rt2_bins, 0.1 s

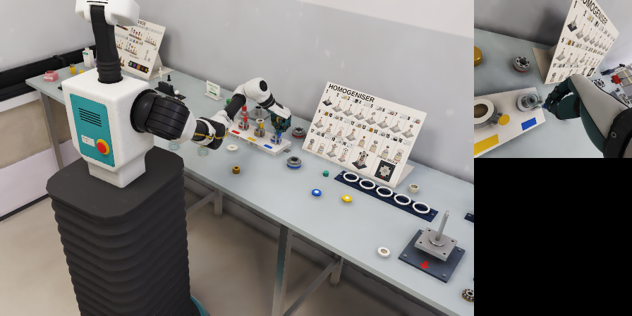R 656 -229 105, 1 -1 -100, 59 -81 1, 0, tips 14 41 124, 24 49 125, 6 49 124, -10 41 60, -22 41 54. Base. Camera -822 -894 1017, 72 42 -55, 52 -86 2

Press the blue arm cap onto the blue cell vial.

0 128 128 128 128 128 128 254 128 128 128 128 128 128 128 128 128 129 129 127 128 128 128 128 128 128
